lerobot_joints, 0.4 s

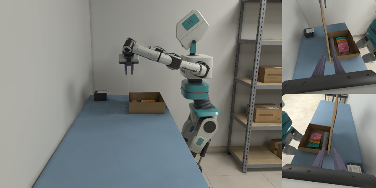R joints 106 35 -82 36 -52 106 -76, 581 -243 340, -2 67 -75, 100 3 0, 31. L joints 109 41 -89 47 -46 99 -71, 570 246 340, 1 -67 -74, -100 -2 0, 28. Torso joints 349. Base. Camera 519 2005 611, -2 -97 -24, -100 2 0
{"right_j1.pos": 105.9, "right_j2.pos": 34.9, "right_j3.pos": -81.9, "right_j4.pos": 36.4, "right_j5.pos": -52.3, "right_j6.pos": 105.5, "right_j7.pos": -75.9, "right_grip.pos": 24, "left_j1.pos": 108.7, "left_j2.pos": 41.2, "left_j3.pos": -89.2, "left_j4.pos": 47.1, "left_j5.pos": -46.2, "left_j6.pos": 99.4, "left_j7.pos": -71.4, "left_grip.pos": 22, "t1.pos": 349.3, "forward.pos": 0.0, "left.pos": 0.0, "turn_left.pos": 0.0}

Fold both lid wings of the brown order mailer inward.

{"right_j1.pos": 103.8, "right_j2.pos": 36.1, "right_j3.pos": -81.6, "right_j4.pos": 41.9, "right_j5.pos": -52.2, "right_j6.pos": 101.6, "right_j7.pos": -73.8, "right_grip.pos": 24, "left_j1.pos": 108.3, "left_j2.pos": 41.5, "left_j3.pos": -92.2, "left_j4.pos": 50.5, "left_j5.pos": -44.3, "left_j6.pos": 95.2, "left_j7.pos": -71.1, "left_grip.pos": 22, "t1.pos": 348.7, "forward.pos": 0.0, "left.pos": 0.0, "turn_left.pos": 0.0}
